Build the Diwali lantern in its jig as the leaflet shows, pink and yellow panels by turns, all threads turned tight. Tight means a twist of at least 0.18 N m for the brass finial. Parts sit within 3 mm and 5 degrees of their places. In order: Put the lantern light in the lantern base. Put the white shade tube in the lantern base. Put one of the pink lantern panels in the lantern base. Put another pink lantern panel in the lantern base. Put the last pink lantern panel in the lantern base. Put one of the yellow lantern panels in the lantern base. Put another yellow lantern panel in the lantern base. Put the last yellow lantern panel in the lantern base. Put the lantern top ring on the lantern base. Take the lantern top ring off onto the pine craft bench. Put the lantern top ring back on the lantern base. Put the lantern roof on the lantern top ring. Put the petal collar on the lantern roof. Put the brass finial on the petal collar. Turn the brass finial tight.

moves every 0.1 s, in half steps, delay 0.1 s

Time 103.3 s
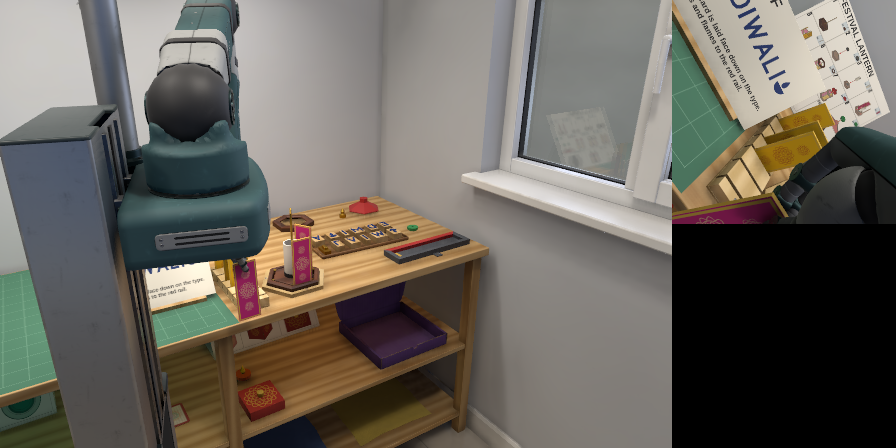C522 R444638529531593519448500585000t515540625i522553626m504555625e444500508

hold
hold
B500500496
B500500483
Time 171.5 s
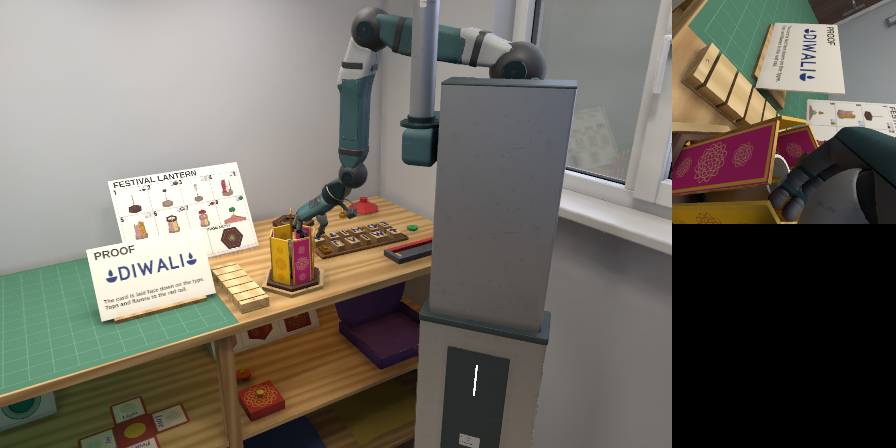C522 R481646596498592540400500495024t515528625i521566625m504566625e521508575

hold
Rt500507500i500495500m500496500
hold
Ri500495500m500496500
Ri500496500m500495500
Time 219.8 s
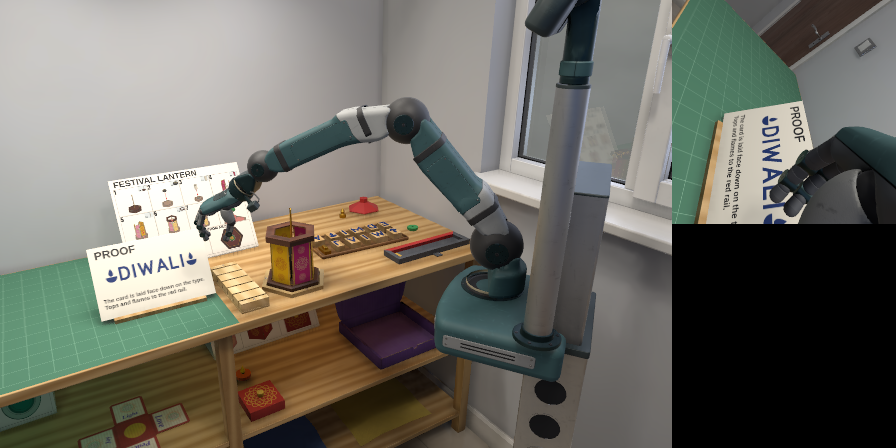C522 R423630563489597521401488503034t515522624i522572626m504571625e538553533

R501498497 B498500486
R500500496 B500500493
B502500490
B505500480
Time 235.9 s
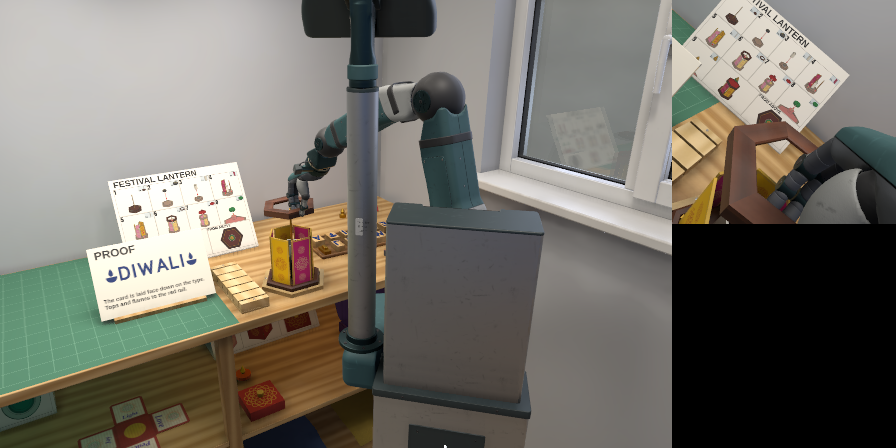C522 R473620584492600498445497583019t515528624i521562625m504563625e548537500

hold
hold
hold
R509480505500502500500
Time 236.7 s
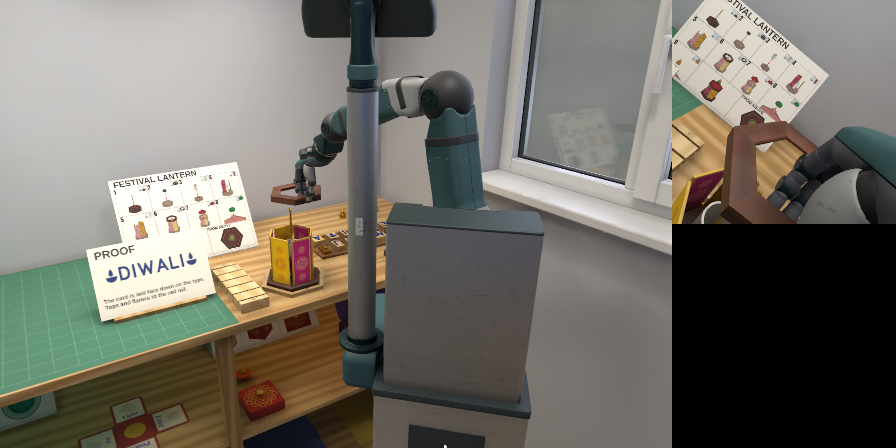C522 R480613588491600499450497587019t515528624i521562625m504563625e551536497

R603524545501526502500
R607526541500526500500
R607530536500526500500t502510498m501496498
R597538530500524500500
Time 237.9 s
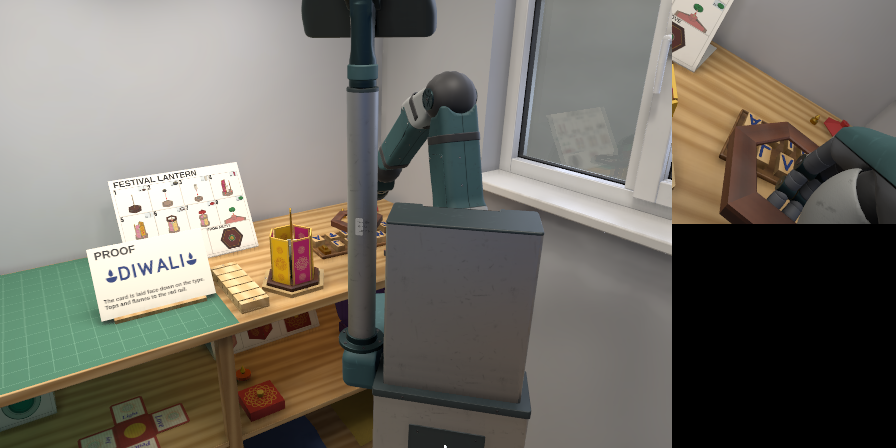C522 R516641600490599502480496598019t516528624i521562625m504562625e554537504

R500564500
R500566500
R500566500
R502566499
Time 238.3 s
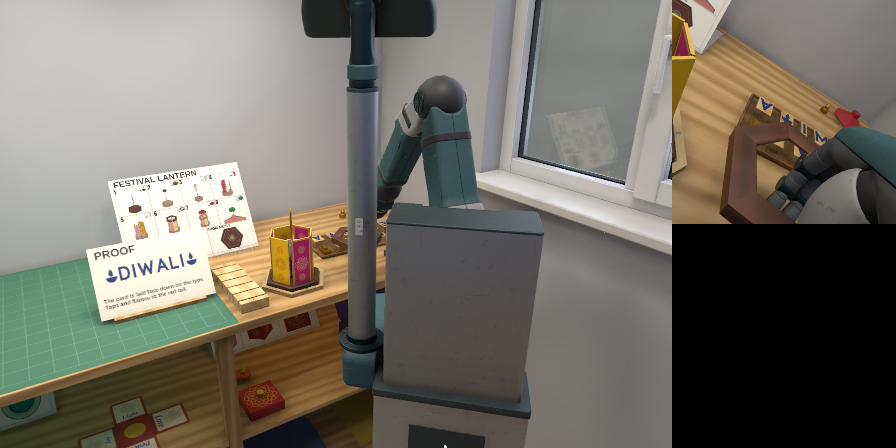C522 R516657600490599502480496598019t516528624i521562625m504562625e550541515

R502564499
R500564500
R500564500m500498499
R500560500
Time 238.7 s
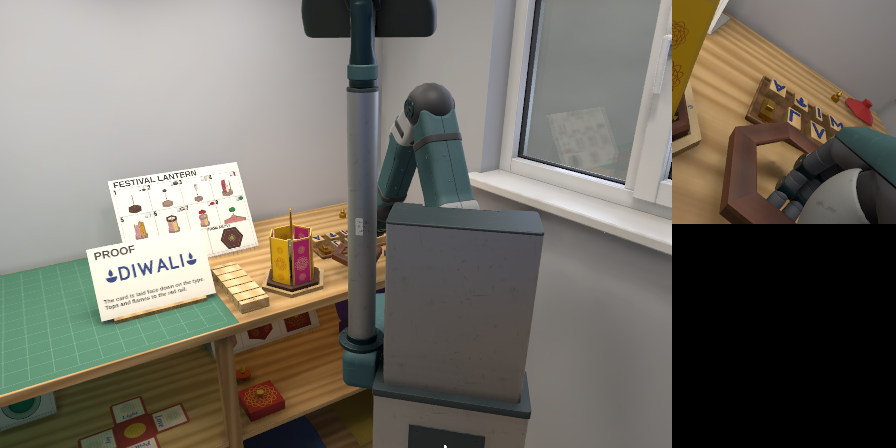C522 R516668600490599502480496598019t516528624i521562625m504562625e548545522

R502550499
R500528500
R500510500
hold
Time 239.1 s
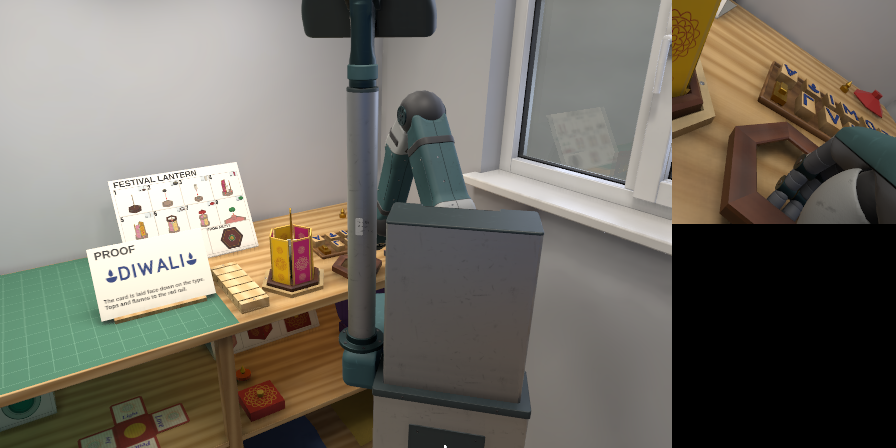C522 R516677600490599502480496598019t516528624i521563625m504563625e545549530

hold
R502502499
R502506499500502500500
R502508499
R501510502
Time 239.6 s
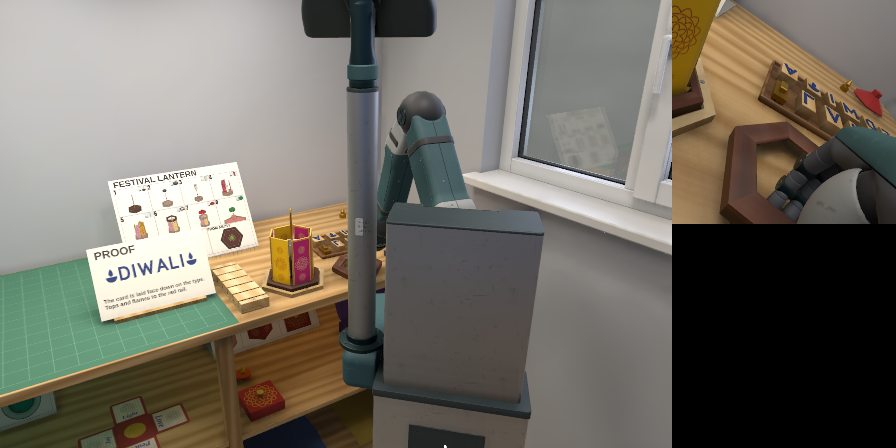C522 R516678600489599502480496598019t516528624i521563625m504563625e545550531

R500508500500500500500
R500504500
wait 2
Rt500505499i500496499m500498500
Rt499500500i500499500m500499500
Rt500498500i500502500m500502500
Rt500496500i500504500m500505500
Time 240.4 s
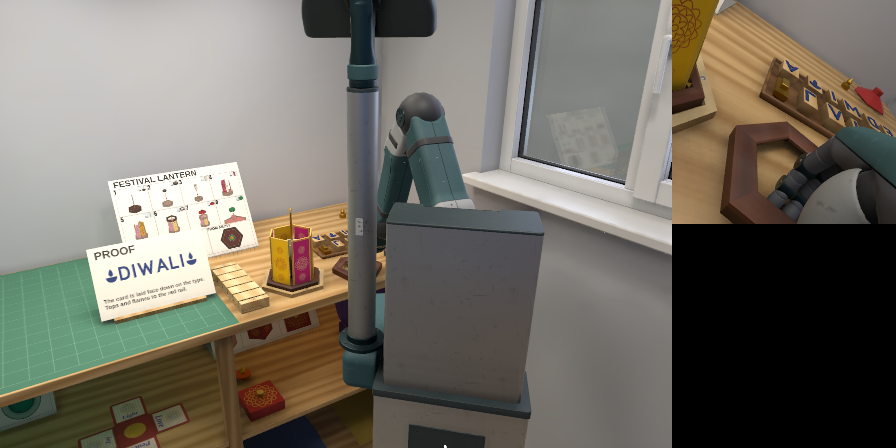C522 R516679600489599502480496598021t516527624i521563625m504563625e545551532

Rt500492500i500509500m500510500
Ri500509500
Rt500496500i500506500
hold
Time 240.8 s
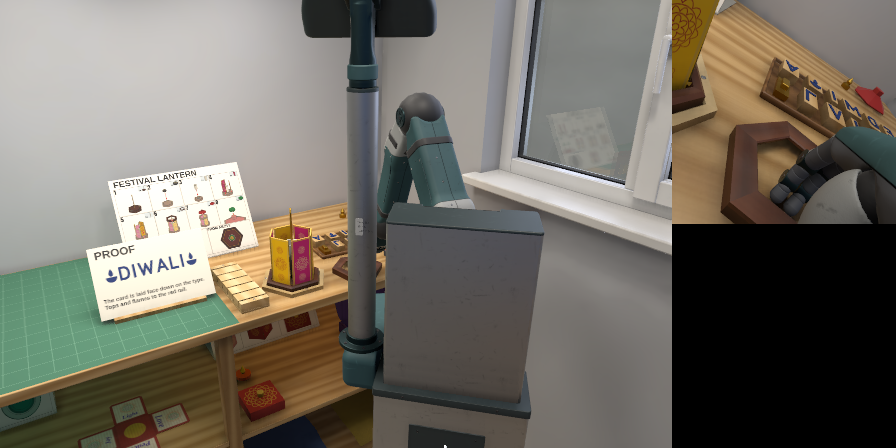C522 R516679600489599502480496598037t515520624i521572625m504572625e545551532

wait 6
R500492500
R500478500
R500462500
R502454499
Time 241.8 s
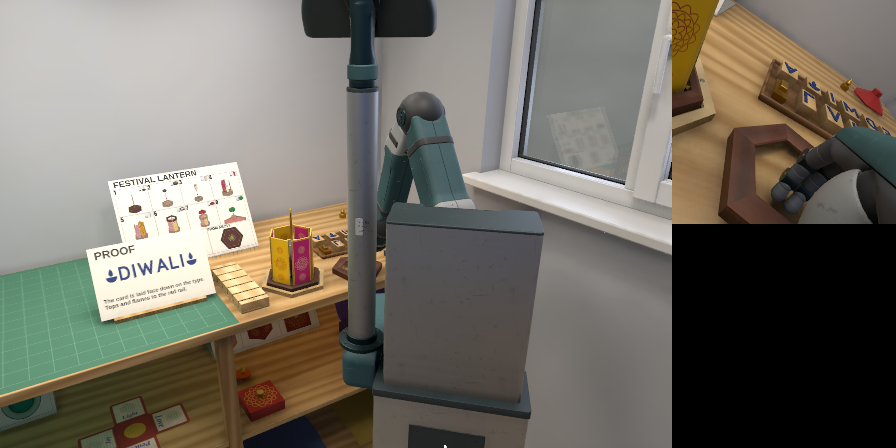C522 R516677600489599502480496598038t515520624i521573625m504573625e545550530

R500452500
R500460500
R500472500
hold
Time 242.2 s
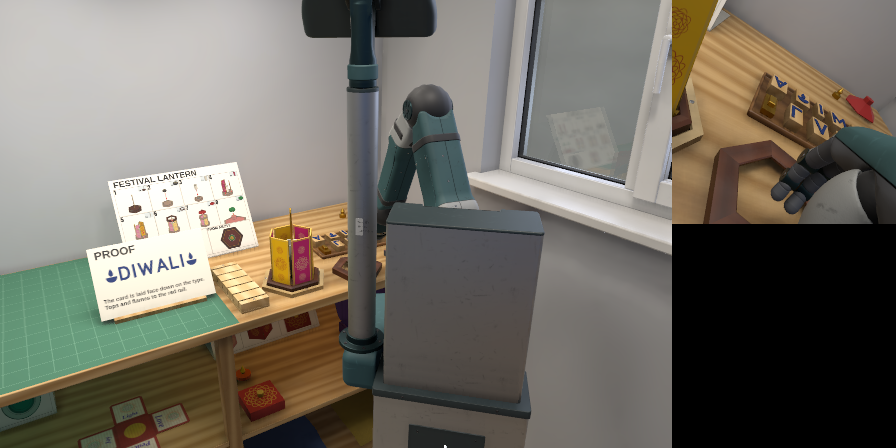C522 R516668600489599502480496598038t515520624i521573625m504573625e548545523

hold
hold
R500476500t500506500i500496500m500495500
R496450502
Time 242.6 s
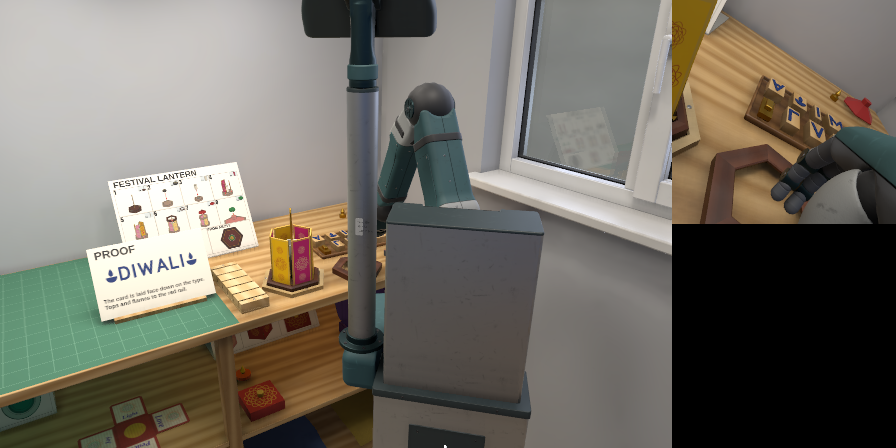C522 R517667600489599502480496598038t515520624i521573625m504573625e548545522

R483428506497498499500i500496500m500495500
R464422513495494498500t500503500i500496500m500496500
R435430521494488496500t500503499i500498499m500499499
R414440525494484496500t500502500i500498500m500499500
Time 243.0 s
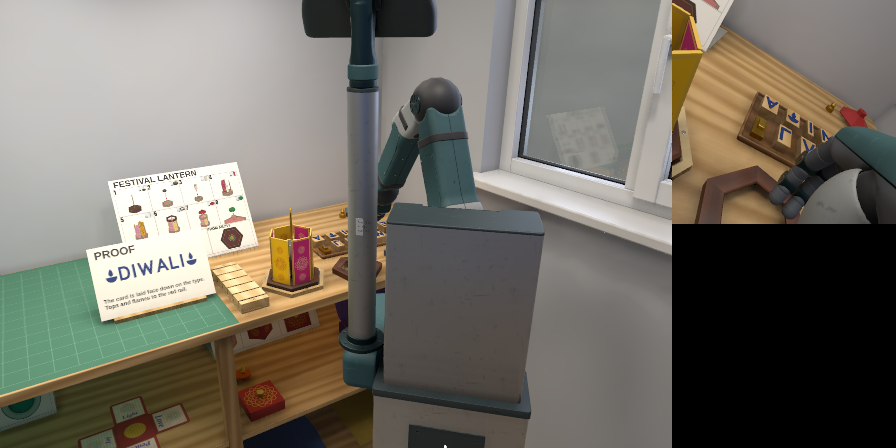C522 R513654601490599500479497598027t516526624i521569625m504568625e550541514

R402450527494482496500t500503500m500499500
R397450522494482496500t500506499i500496500m500497500
R397452518494482496500t500501500i499500500m500499500
R394450512494484496500t499498500i500500501m500501500
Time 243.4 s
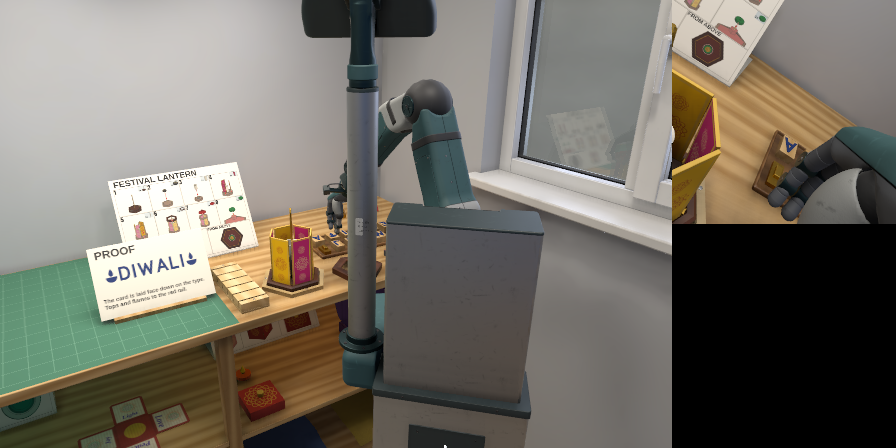C522 R495643607493600495467503594021t516529624i521566625m504566625e545543516

R394452508494484496500i500501500
R395454505494484496500
R400456501494484496500
R407462497496486496500
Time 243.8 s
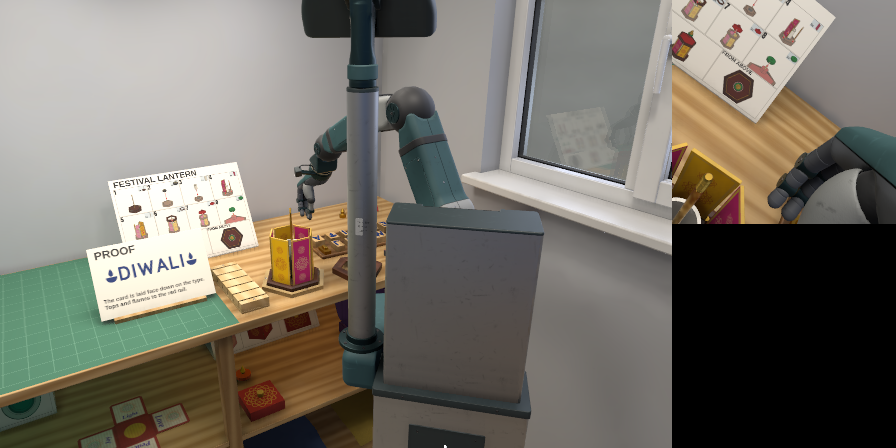C522 R472632609498599488455509589024t515528624i521566625m504567625e535548523

R424478495496488497500
R445500496497492499500
R470522497
R487534497
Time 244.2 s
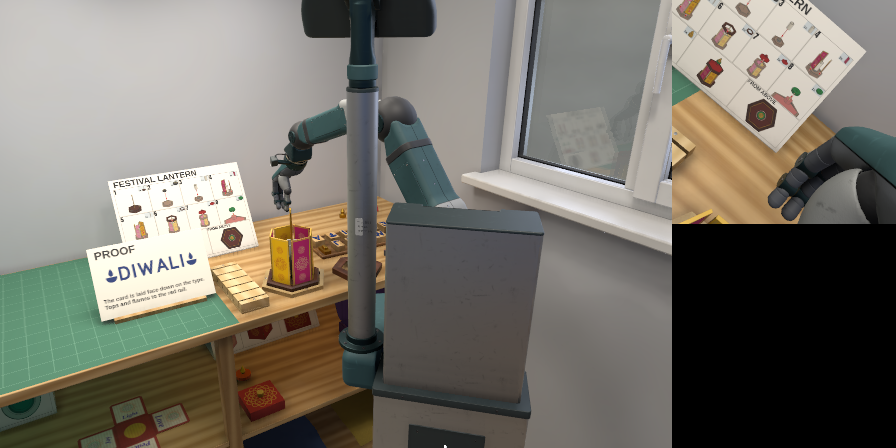C522 R458629609501599485449513585024t515527624i521566625m504567625e528553526

R496540497
R499542498
R500542500
R500542500
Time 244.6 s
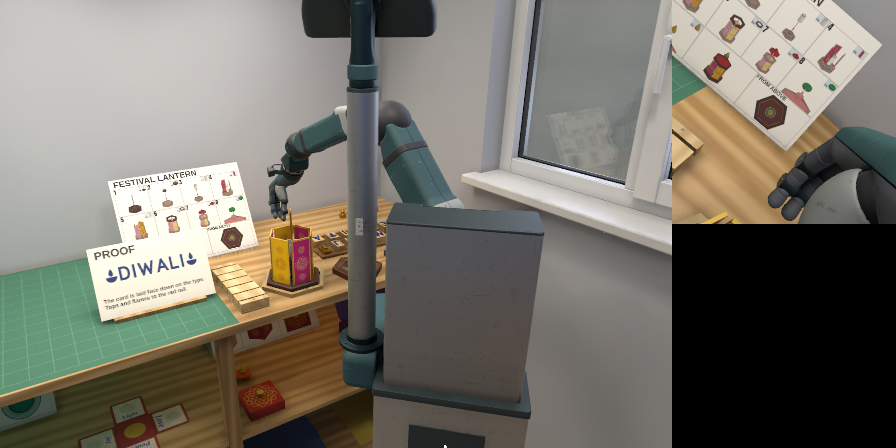C522 R458636609500599485449513585024t515527624i521566625m504567625e527554527

R500540500
R500536500
R500522500
R502510499
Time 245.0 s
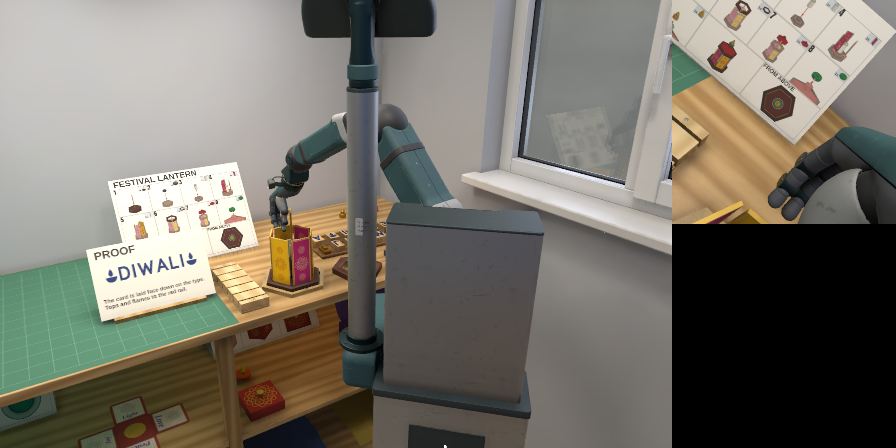C522 R457644609500599485449513585024t515527624i521566625m504567625e526556529

hold
hold
Rt500505500i500497500m500495500
hold
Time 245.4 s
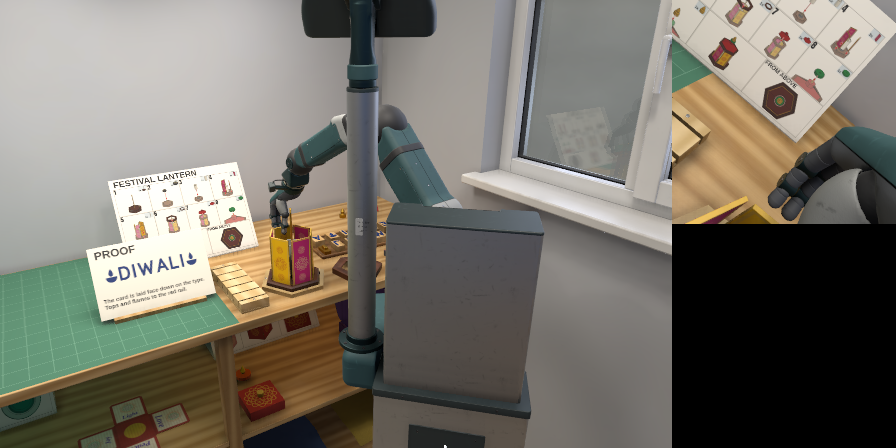C522 R458645609500599485449513585022t515528624i521565625m504566625e526556529

Ri500497500m500495500
Rt500504500i500496500m500495500
hold
Ri500496500
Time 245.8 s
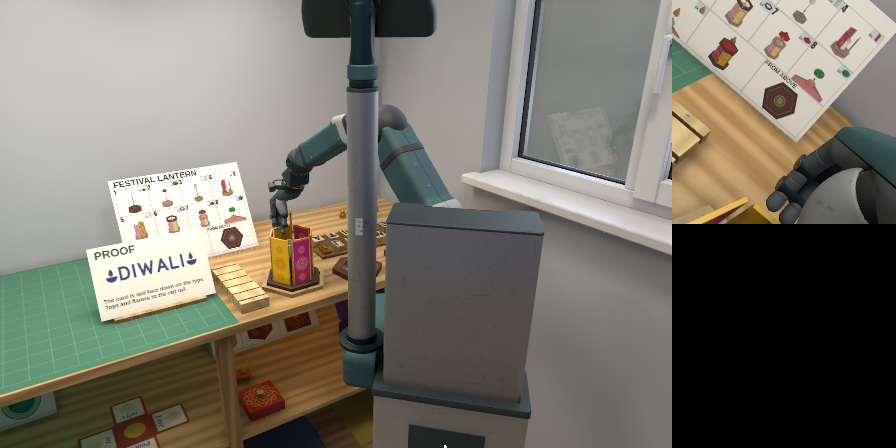C522 R458645609500599485449513585012t515533624i521562625m504560625e526556529

Rt500502500i500499500
Rt500501500i500499500
Rt500503499i500499499m500499499
Rt500500501i500499500m499500500
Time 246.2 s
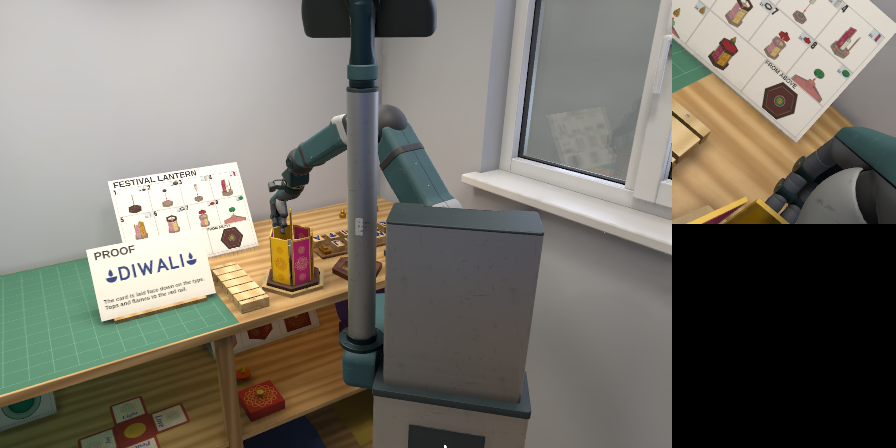C522 R458645609500599485449513585007t515536624i521559625m504558625e526556529

Rt500499500
Ri500500501
hold
Rm501500500
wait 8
Rt500493500i500508500m500508500
hold
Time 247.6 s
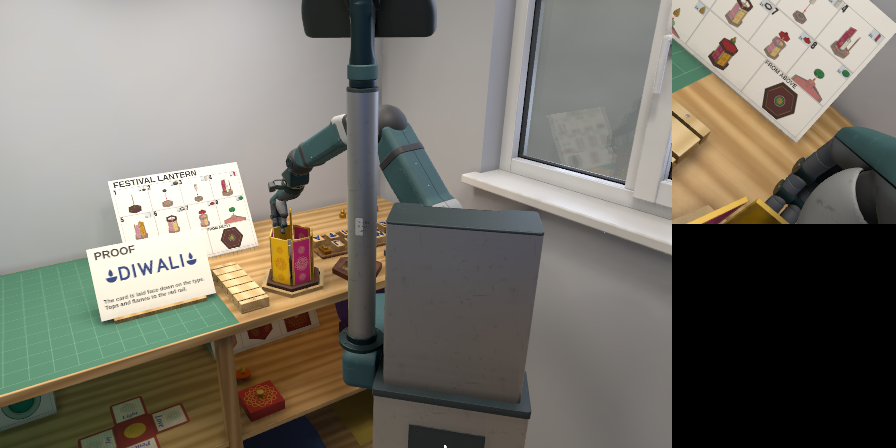C522 R458645609500599485449513585009t515534624i521559625m505559625e526556529

hold
hold
hold
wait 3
R500476500
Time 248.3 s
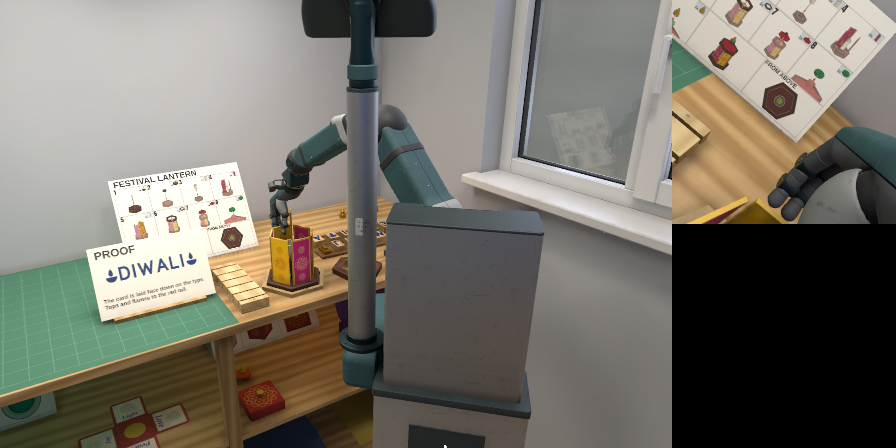C522 R458645609500599485449513585023t515528624i521566626m504566625e526556529

R500448500500498500500
R504418498504496498500
R508406494506492499500
R515414490512482496500
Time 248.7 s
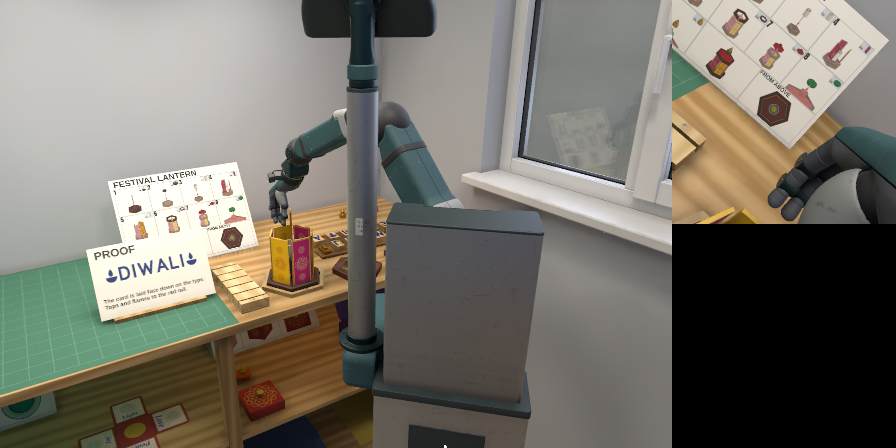C522 R458636609501599486448512584023t515528624i521566626m504566625e527554527

R522434485519474493500
R525460483522470491500
R525476483523470493500
R525488483522470491500
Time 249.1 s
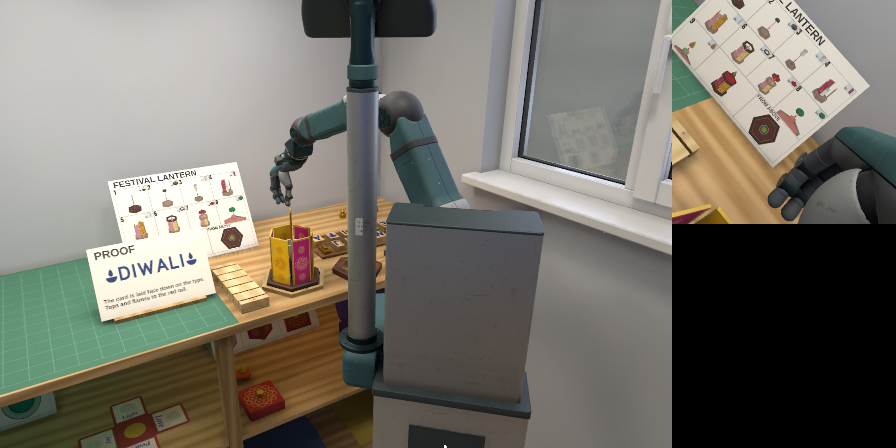C522 R462622607506600499435505576023t515528624i521566626m504566625e533547520

R524494481522472491500
R524496481524472490500
R526496480524472490500
R526496480526472489500
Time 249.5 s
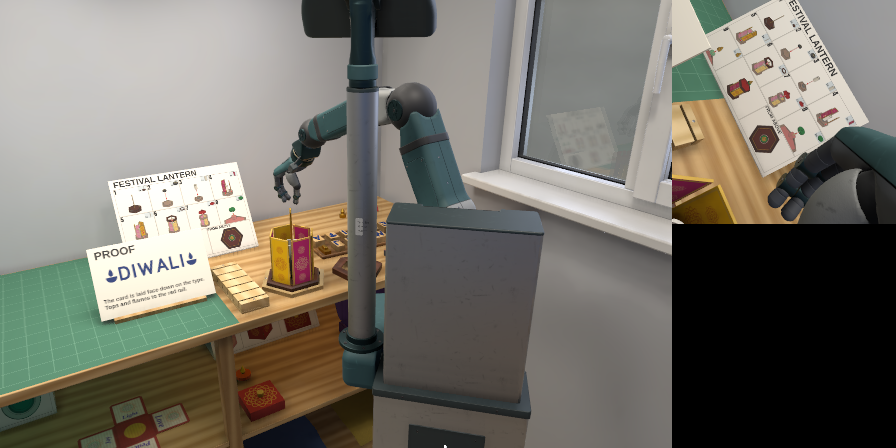C522 R467620604510598517421498561023t515528624i521566626m504566625e538543513

R524498481526472489500
R524498481525474488500
R524498481525476488500
R526500480525476488500
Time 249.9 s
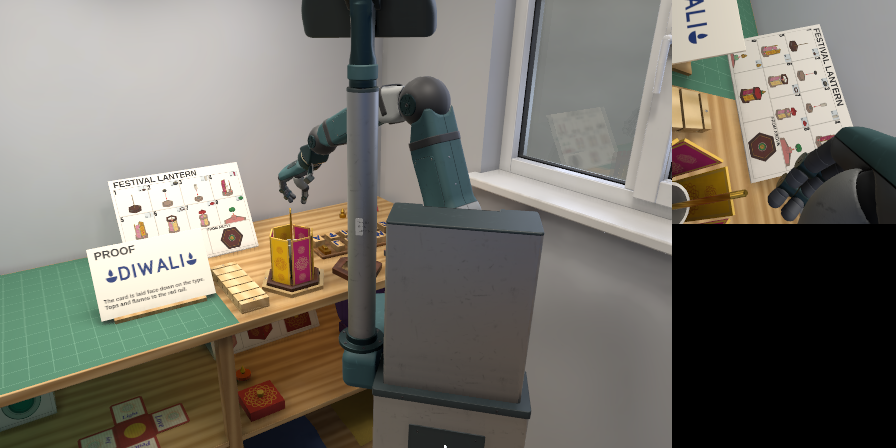C522 R472620601513592537410495544023t515528624i521566626m504566625e543540507

R524506481525476488500
R522512485523478488500
R520520486522482489500
R517524489516486492500
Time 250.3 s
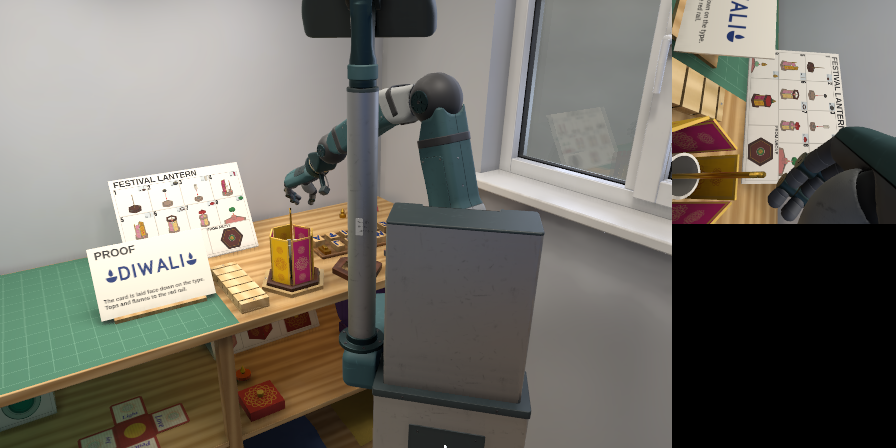C522 R476620597513583555404497527023t515528624i521566626m504566625e548538501

R512526492513490494500
R509534496509492496500
R506540495507494496500
R505542497505496497500
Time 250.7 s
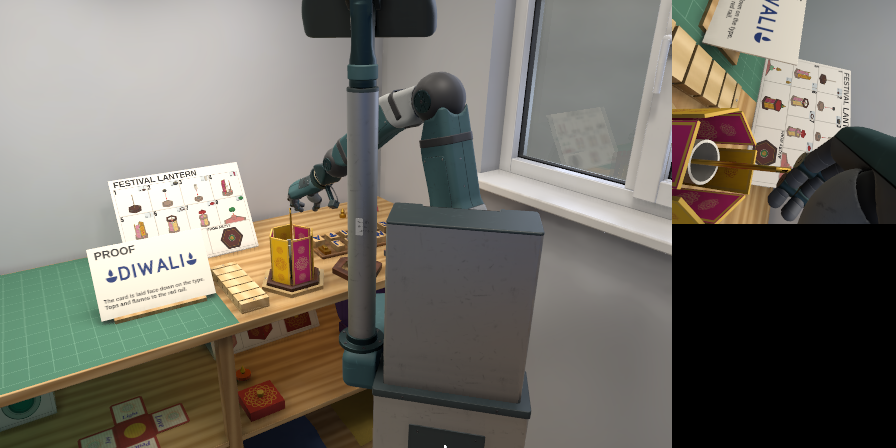C522 R479626596512576564402499519023t515528624i521566626m504566625e548537500

R504542498
R502544499
R500542500
R500542500
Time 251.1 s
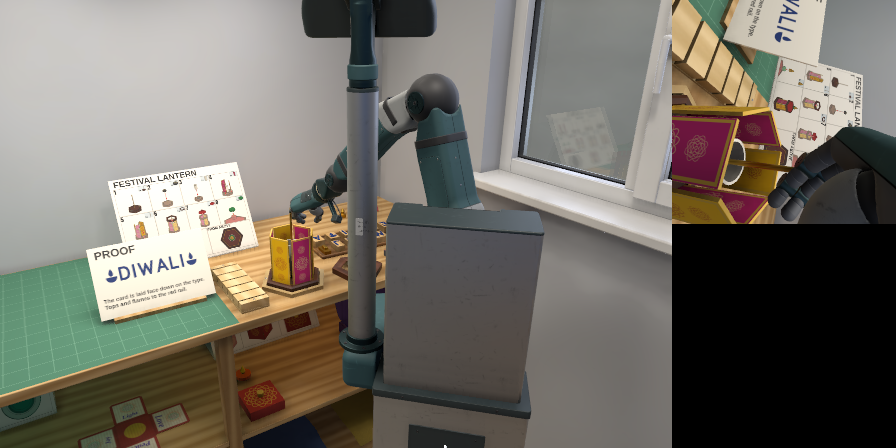C522 R480635595512574566402500518023t515528624i521566626m505566625e545539505

R500542500m499500500
R500542500
R500536500
R501524502m500501500
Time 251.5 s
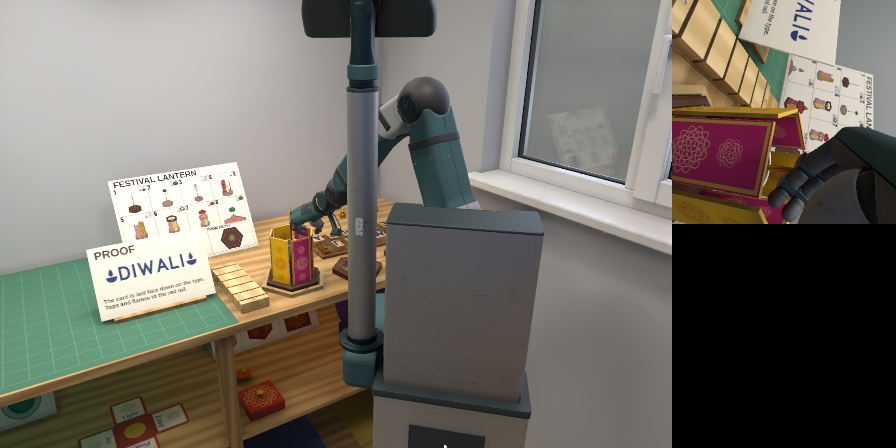C522 R480643595512574566402500517023t515528624i521566626m504566625e542540508

hold
hold
hold
Rt500504500i500495500m500495500
hold
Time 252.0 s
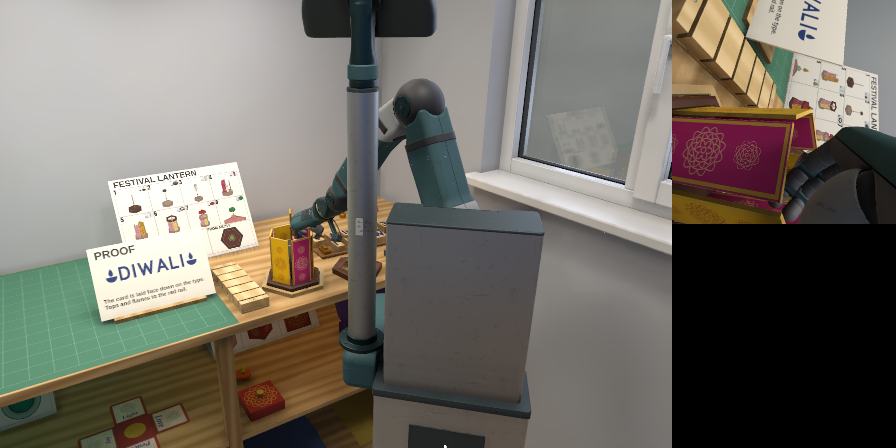C522 R480646595512574566402500517023t515528624i521566626m504566625e541541510

Rt500504500i500494500m500495500
Rt500503500m500497500
Rm500499500
Rt500506498i500495498m500498499
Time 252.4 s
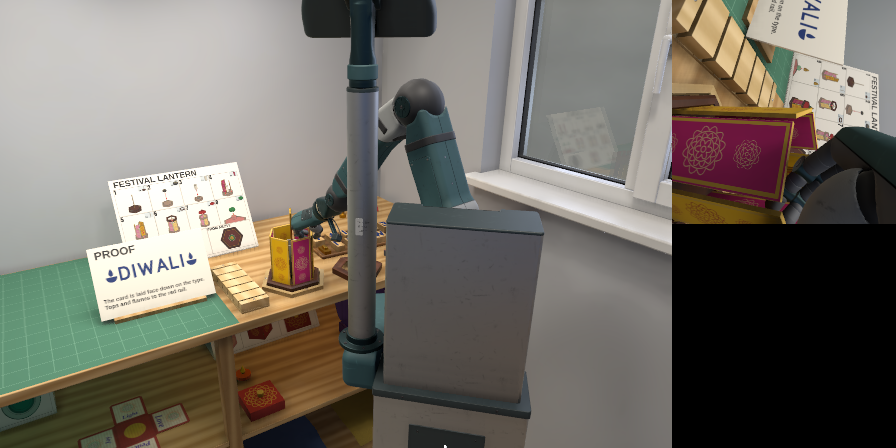C522 R480646595512574566402500518012t515533624i521560626m504560625e541541510

Rt500501500i500498500m500499500
Rt500503499i500497499m500498499
Rt501505499i500496499m500497499
Rt500499501i500502500m500501500
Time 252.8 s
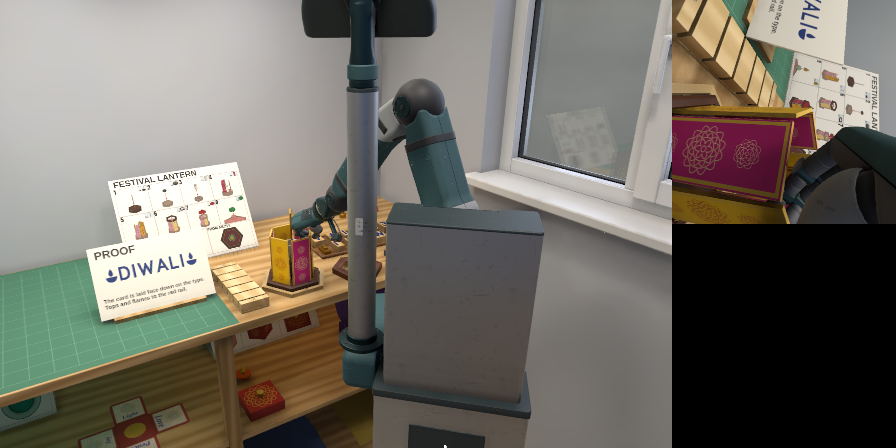C522 R480646596512574566402500518007t515536623i521557625m504559625e541541510

Ri500504501
Rm500502501
hold
hold
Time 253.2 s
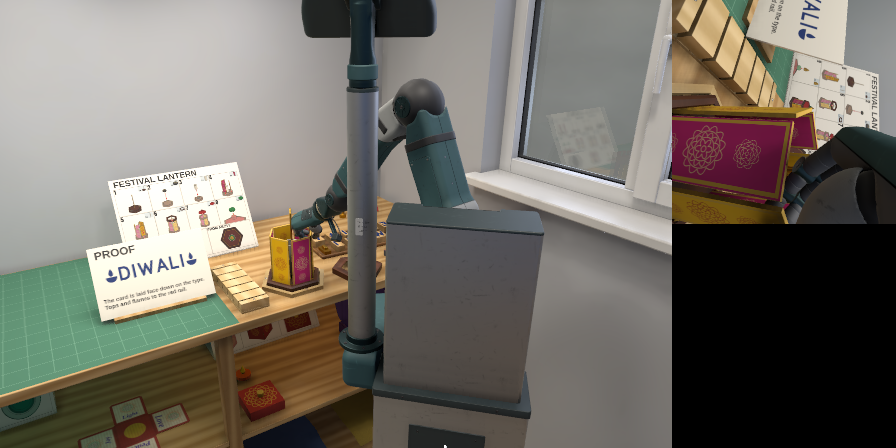C522 R480646596512574566402500518010t515534624i521559625m504560625e541541510

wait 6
Rt500493500i500507500m500506500
hold
hold
Ri500502500
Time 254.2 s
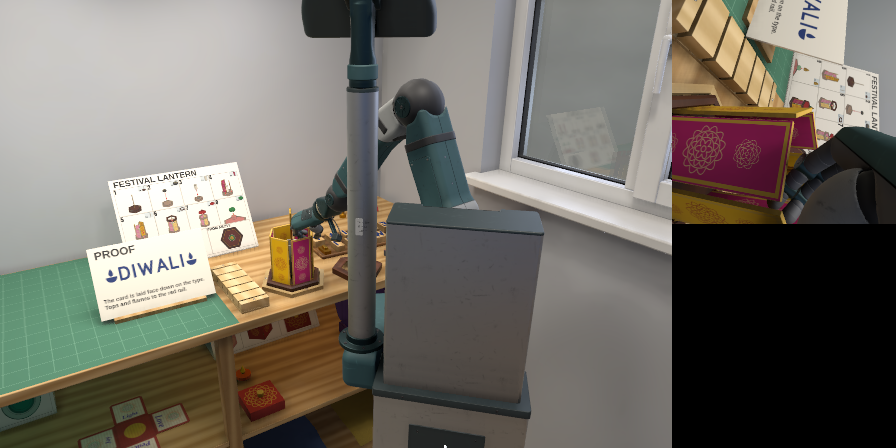C522 R480646595512574566402500518022t515528624i521566625m504565625e541541510

Rm500502500
hold
hold
hold
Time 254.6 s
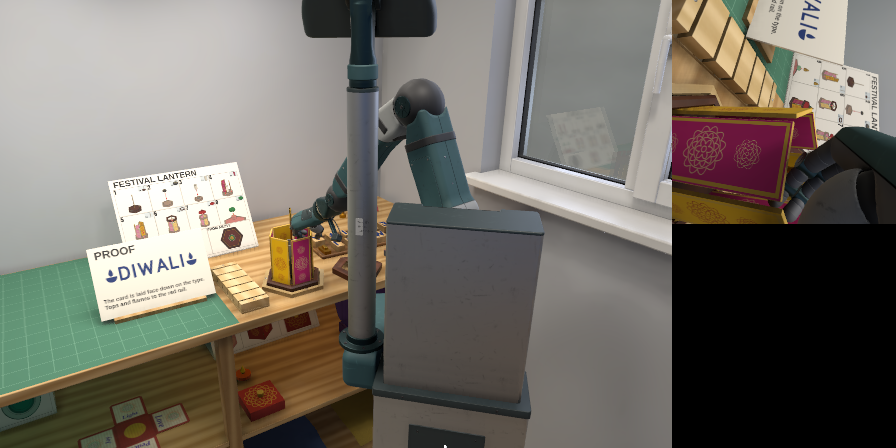C522 R480646595512574566402500518023t515527624i521566625m504566625e541541510

hold
R500476500m500502500
R500450500
R501420502497504504500m500502501
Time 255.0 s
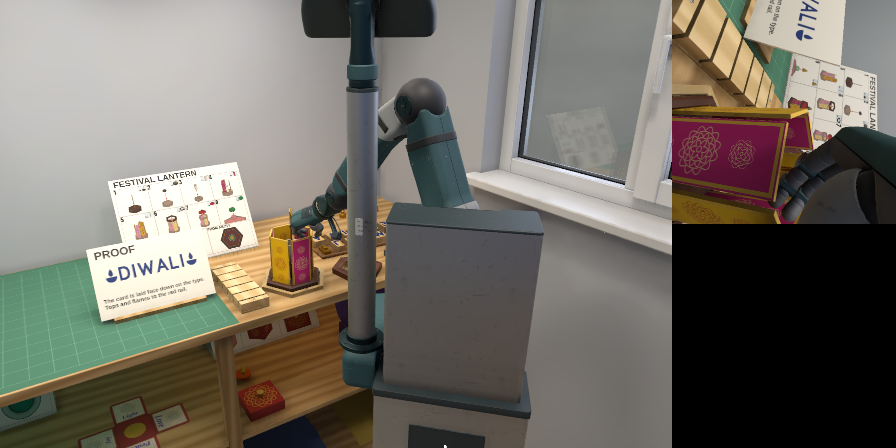C522 R480643595512574566402500517024t515527624i521566625m504566625e541541509

R501408506493510508500
R498422510487516513500m500500501
R497446513483522520500m500499500
R497474513479524521500
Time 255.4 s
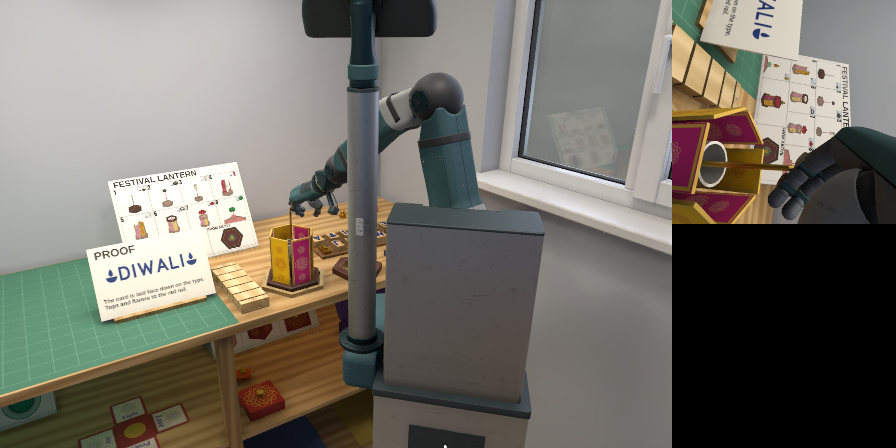C522 R479627596511579560403495525025t515527624i521566625m504568626e547538501

R497488513480526523500
R497498513480526523500
R497504513480526523500
R497506513482526522500
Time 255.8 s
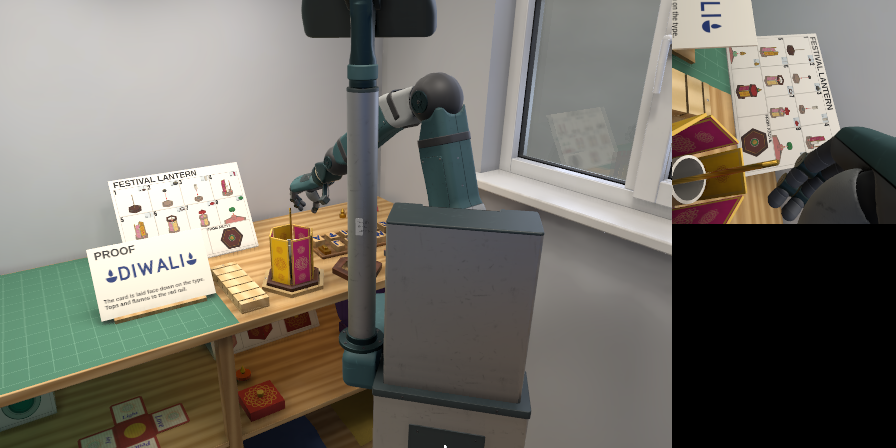C522 R478625598507588547412484544024t515527624i521566625m504567626e548538502

R499508512482524522500
R498508510482526522500
R498510510480526523500
R499508512482526522500
